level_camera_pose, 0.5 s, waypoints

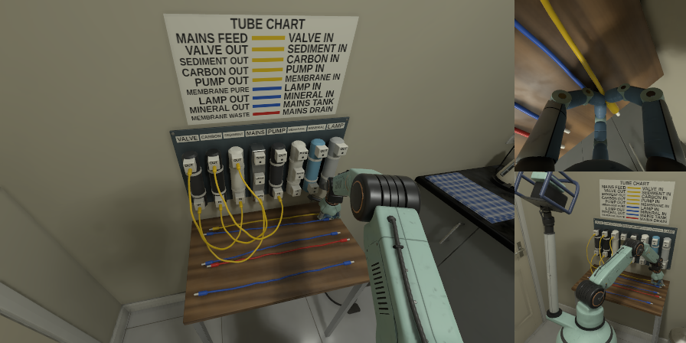R 333 727 632, 8 96 26, 83 -21 52, 1, tips 0 -1 132, 12 9 132, -8 5 131. Base. Head -8 36. Camera 1547, 0 59 81, 100 0 0
R583682408508596526583479552001t500500500i500500500m500500500 B500500500 E500500

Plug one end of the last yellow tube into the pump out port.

R588673392507597525580480556022t500521479i471481470m524485472
